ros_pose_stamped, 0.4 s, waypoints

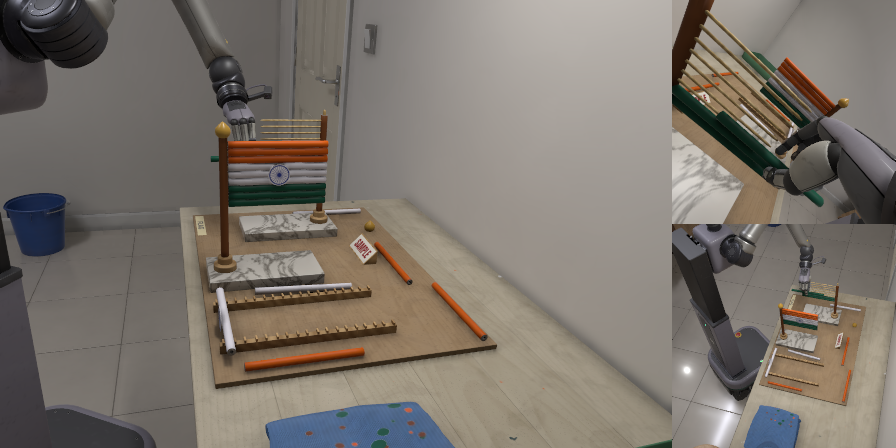R 291 -381 983, -11 -26 -96, -81 -53 24, 11, tips 12 23 104, 13 56 106, 5 37 62, -9 34 55. Base. Camera -643 -846 1257, 89 26 -37, 31 -95 6
pose: {position: {x: 0.2914, y: -0.3810, z: 0.9827}, orientation: {x: 0.875, y: -0.463, z: 0.013, w: 0.143}}
gripper: {position: 0.0112}
thumb: {thumb_x: 0.0121, thumb_y: 0.0226, thumb_z: 0.1040}
index: {index_x: 0.0127, index_y: 0.0560, index_z: 0.1057}
middle: {middle_x: 0.0054, middle_y: 0.0368, middle_z: 0.0618}
ring: {ring_x: -0.0085, ring_y: 0.0337, ring_z: 0.0547}
base: {forward: 0.0000, left: 0.0000, turn_left: 0.000}

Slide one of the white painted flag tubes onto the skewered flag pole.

pose: {position: {x: 0.2639, y: -0.3402, z: 0.9827}, orientation: {x: 0.875, y: -0.463, z: 0.013, w: 0.143}}
gripper: {position: 0.0116}
thumb: {thumb_x: 0.0121, thumb_y: 0.0224, thumb_z: 0.1040}
index: {index_x: 0.0120, index_y: 0.0568, index_z: 0.1053}
middle: {middle_x: 0.0053, middle_y: 0.0365, middle_z: 0.0613}
ring: {ring_x: -0.0085, ring_y: 0.0338, ring_z: 0.0549}
